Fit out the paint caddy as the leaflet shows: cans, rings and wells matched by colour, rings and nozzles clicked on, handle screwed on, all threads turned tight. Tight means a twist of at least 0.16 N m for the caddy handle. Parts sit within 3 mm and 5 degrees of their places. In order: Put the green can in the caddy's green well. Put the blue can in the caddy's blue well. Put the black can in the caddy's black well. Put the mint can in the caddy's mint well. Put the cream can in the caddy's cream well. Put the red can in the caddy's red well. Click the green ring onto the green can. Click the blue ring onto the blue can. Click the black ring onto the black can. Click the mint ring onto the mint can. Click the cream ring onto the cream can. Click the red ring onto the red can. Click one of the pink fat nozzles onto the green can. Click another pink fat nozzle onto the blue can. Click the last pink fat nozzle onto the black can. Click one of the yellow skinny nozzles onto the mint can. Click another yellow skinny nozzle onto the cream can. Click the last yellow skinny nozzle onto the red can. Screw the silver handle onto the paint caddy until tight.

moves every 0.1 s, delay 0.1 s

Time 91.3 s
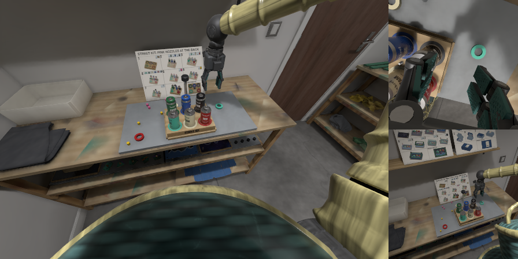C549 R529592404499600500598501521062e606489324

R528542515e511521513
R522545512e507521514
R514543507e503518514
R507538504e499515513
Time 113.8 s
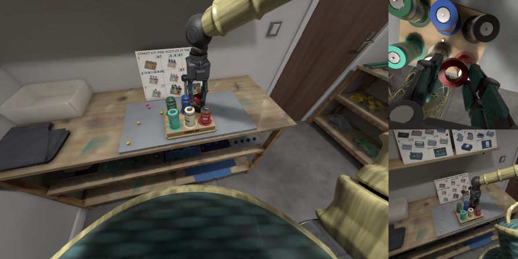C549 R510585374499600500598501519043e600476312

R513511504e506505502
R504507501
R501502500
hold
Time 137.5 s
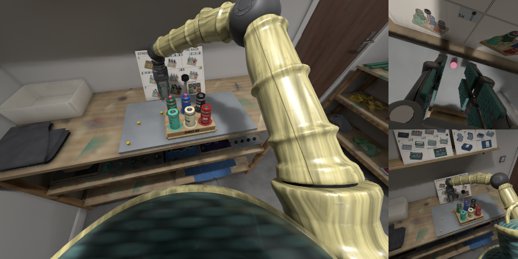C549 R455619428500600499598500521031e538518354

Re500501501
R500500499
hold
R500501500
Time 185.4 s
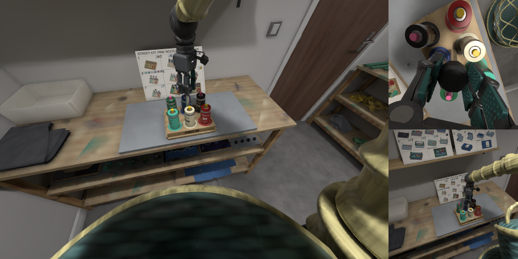C549 R494579378500600500447500415041e541455289

R499499498500509500500
R499499498500508500500
R499499498500504499500
hold
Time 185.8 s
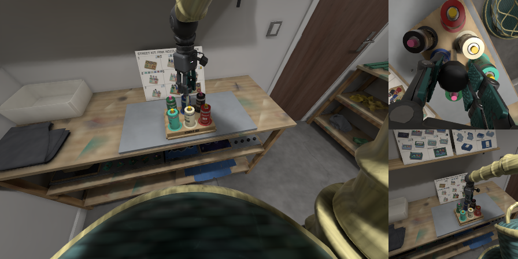C549 R494579378500600500436500423041e538455288

hold
R500499499500500500500
hold
hold
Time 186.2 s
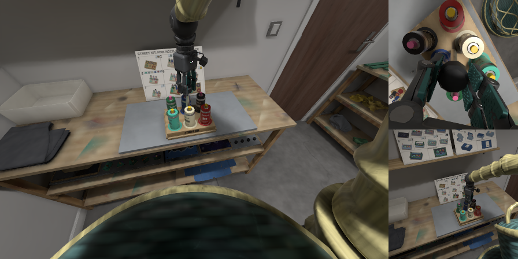C549 R494579378500600500435500424041e537455288

hold
R500499500500500500500
hold
hold
hold
R500500499500500500512
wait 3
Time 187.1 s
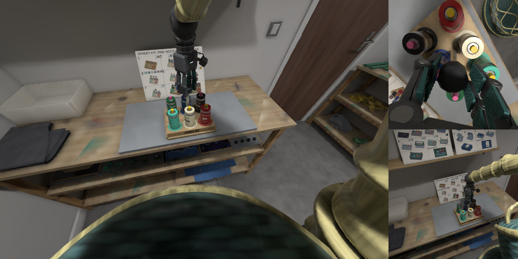C549 R494579378500600500435500424054e537455288

R500500500500497500500
R499500500500486499500
R499500499500473499500
R500500499500460500500e537504518
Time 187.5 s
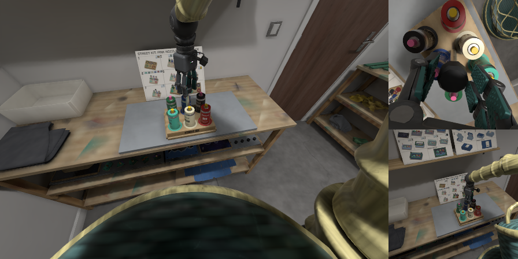C549 R494579378500600500447500415054e542455290

R501499500499450500500
R501500501499446500500e548511526
R499500501500445500500e548515527
R499500500500445500500
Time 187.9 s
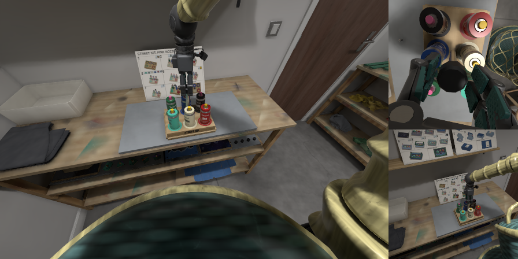C549 R494579378500600500520500402054e562460301

R500500500500446500500e542519526
R500500500500446500500
R500500500500445500500e538524526
R500500500500445499500e536526526
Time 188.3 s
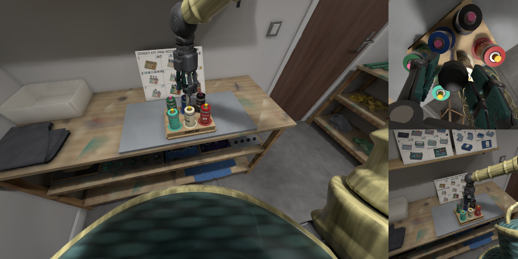C549 R494579378500600500586500449054e579469312

R500500500500445499500
R499501500500446500500e528527523
R499500500500446500500
R500500500500445499500e523529521
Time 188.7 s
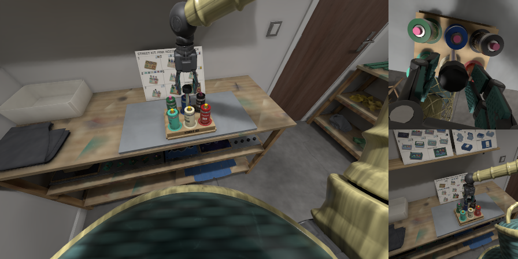C549 R494579378500600500595500530054e592480322

R500500499500445499500
R500501500499446500500e519528519
R499500500499445500500e517528519
R500501500500445499500e514527518
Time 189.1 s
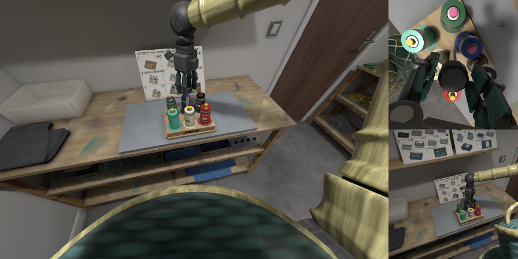C549 R494579378500600500542500591054e600492330

R500501500500445499500
R499500499500445500500e511525514
R499500500500446500500
R500501500500447500500e509525513
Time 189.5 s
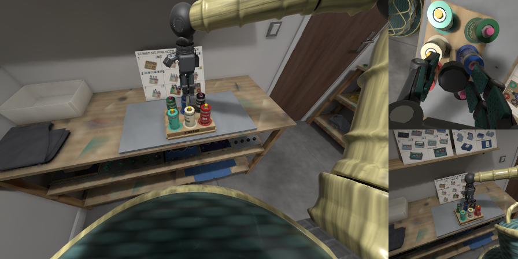C549 R494579378500600500460500592054e605503336

R500500500500449499500
R500500500500458500500e505518509
R499500499500469500474
R500501499500484500500
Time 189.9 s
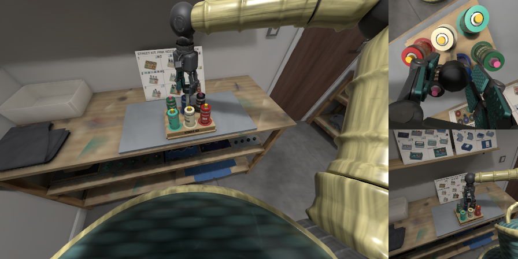C549 R494579378500600500411500545054e608511340

R499500500500495500500
hold
R500500500500502500500
R500500500500512500500e499497499
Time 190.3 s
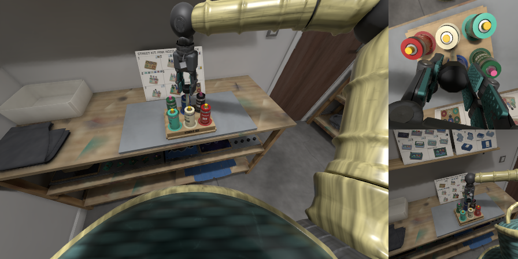C549 R494579378500600500407500537042e608511340

R500500500500524500500
R500500500500537500500e495486493
R500500500500548500500
R500500500500553500500e492478488
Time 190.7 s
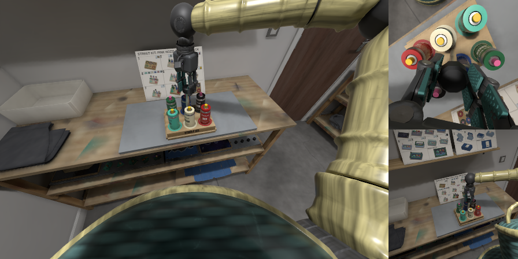C549 R494579378500600500431500572041e606505337

R499500500500554500500
R500500500500555500500e490476487
R500500500500555500500
R500500500500555500500e486474485
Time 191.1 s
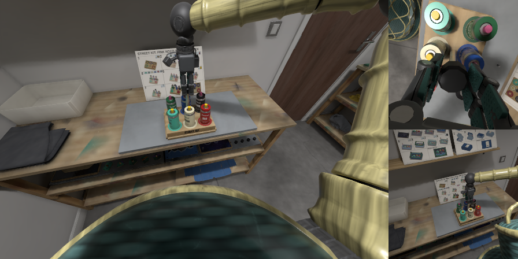C549 R494580378500600500507500600041e602495332

R499500499500555500500
R499500500500555500500e482474483
R499499500500555500500
R500499500500555500500e478473481
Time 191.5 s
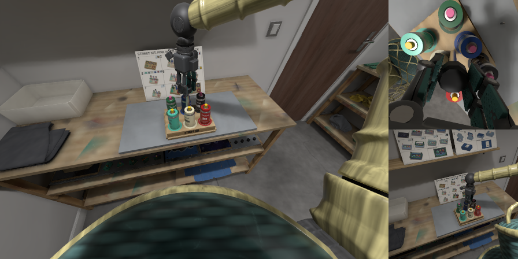C549 R494580378499600500579500562041e594483324

R499499499500555500500
R499499499499555500500e473473479
R499499499499555500500
R499499499500555500500e467475477
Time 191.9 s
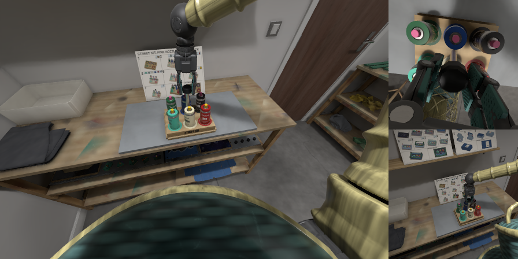C549 R494580378499600500598501483042e583471314

R499499499500555499500
R499499499500554499500e461478475
R499499499500555499500
R499499499500555499500e455481474
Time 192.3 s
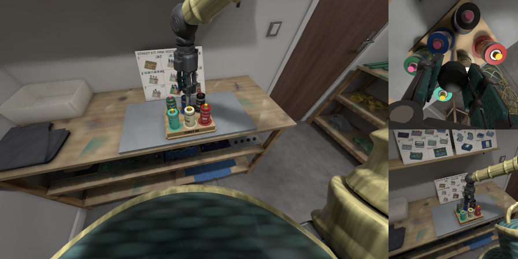C549 R494580378499600500553501415041e567462304

R499499499500555499500
R499499499499554499500e452487475
R499499499499553499500
R499499499500544499500e460494480
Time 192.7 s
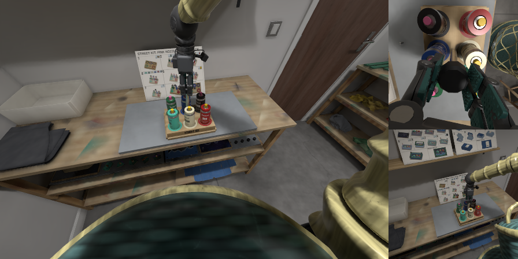C549 R494580378499600500473500404041e547456293

R499499499500532499500
R500499499500518500500
hold
hold
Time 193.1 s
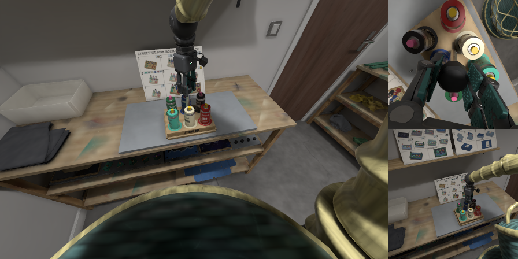C549 R494580378500600500436500423041e539455289

R500499499500500500512
hold
R499499499
hold
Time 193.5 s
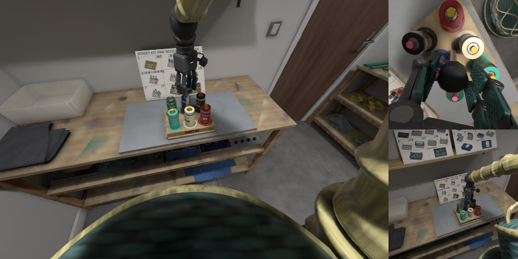C549 R494580378500600500436500423054e539455289

R500500500500498500500
R500500500500489500500
R500500500500477500500
R501500500500463499500e533504517
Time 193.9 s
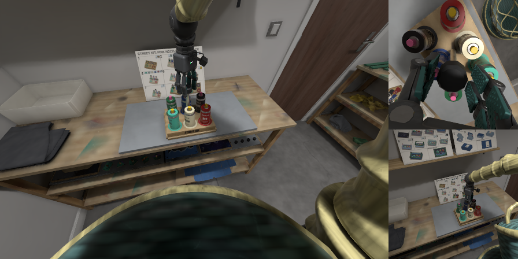C549 R494580378500600500446500416054e543455291

R500500500500452499500
R500500501500447500500e546511525
R500500501500445500500
R500500500500445500500e545518527
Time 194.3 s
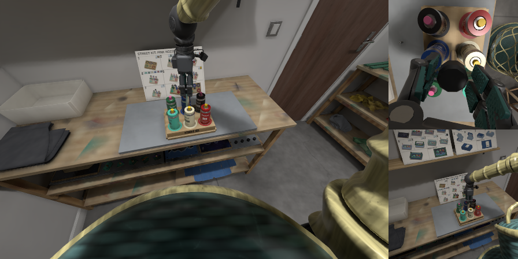C549 R494580378500600500515500401054e562460301

R500500500499445500500
R500500500499445500500e540523527
R500500500500445500500e537524526
R500500500500446500500e534525525
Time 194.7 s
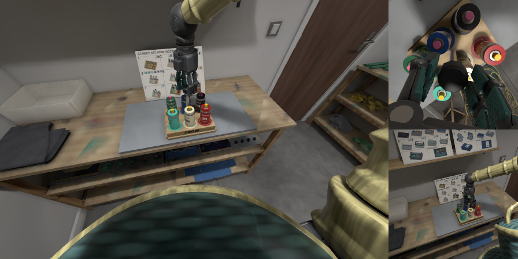C549 R494580378500600500584500446054e580469312

R499500500500446499500e531527524
R499501500500445499500
R500501500500445500500e526527522
R500500500500445500500e525528521
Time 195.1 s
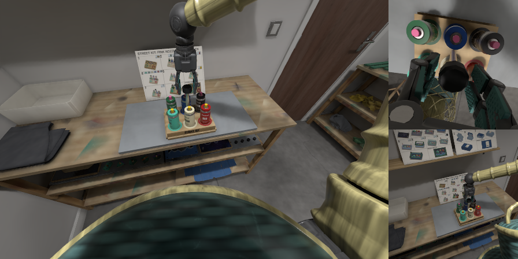C549 R494580378500600500596500526054e592481322

R500500500500446500500
R499500500500446500500e518528518
R499500499500445499500
R500501499500445499500e514527517
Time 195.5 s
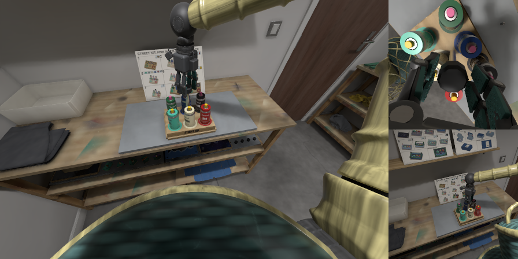C549 R494579378500600500546500589054e600492330

R500500500500445500500
R500501500500445500500e511526515
R500500500500445499500e509525514
R499500500500446499500
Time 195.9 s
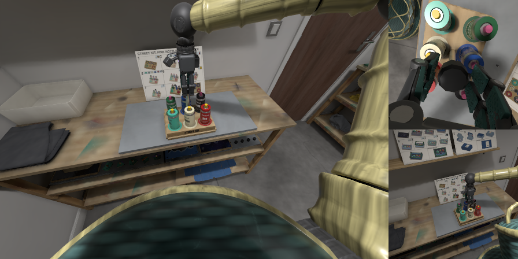C549 R494580378500600500464500593054e606504337

R499500500500448500500e507522511
R500500500500456500500
R500501500500467499474e503515508
R499500499500481499500
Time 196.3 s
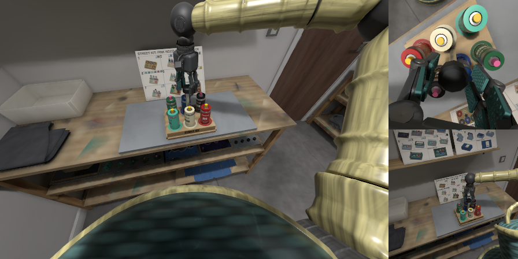C549 R494579378500600500412500547054e608512340

R499500499
hold
hold
R500500499500510500500
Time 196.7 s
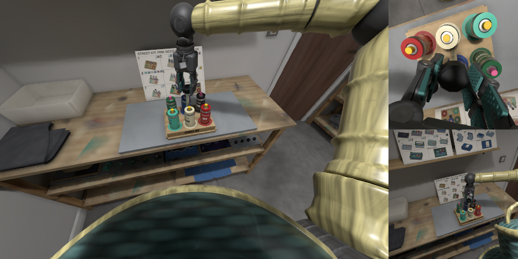C549 R494580378500600500407500537041e608512341

R500500499500522501500
R499500499500535501500e497488494
R499500499500546501500
R499500500500552501500e494479489
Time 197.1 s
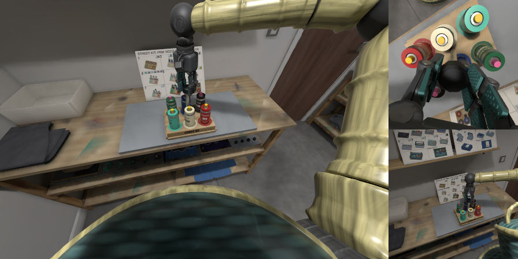C549 R494580378500600500428500570041e606507338

R499500500500554500500
R499500500500555500500e491476487
R499500500501555500500
R499500500500555500500e488475485
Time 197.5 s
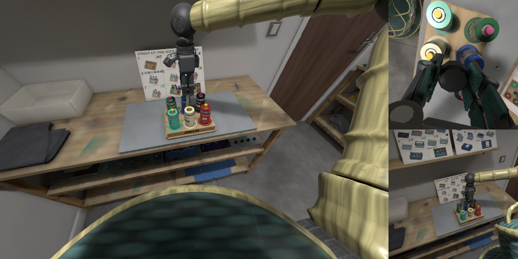C549 R494580378500600500503500600041e602496332

R499500500500555500500
R499500500500555500500e484474483
R499500500500555500500
R499500500500555500500e479473482
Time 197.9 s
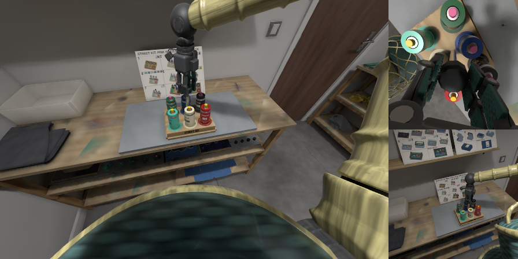C549 R494580378500600500576501565041e595485325

R499500500500555500500
R499500500500555500500e474473479
R499500500500555500500
R499500500500555500500e469474477
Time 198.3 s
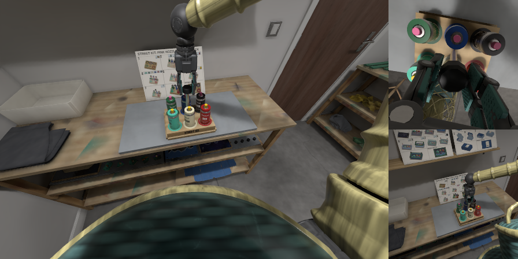C549 R494580378499600500599501487041e584473316

R499500500500555499500
R500500500500555499500e463476475
R500500500500555499500
R500500500500555499500e457480474
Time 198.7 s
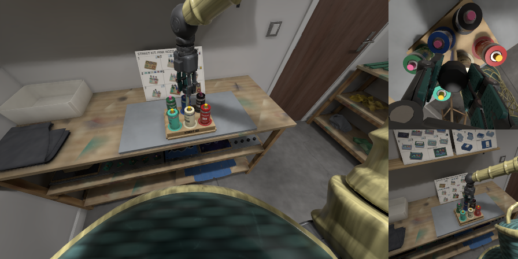C549 R494580378499600500556501417041e569463305

R500500499500554499500
R500500499499554499500e453486475
R500500499499555499500
R500499499500547499500e458493479
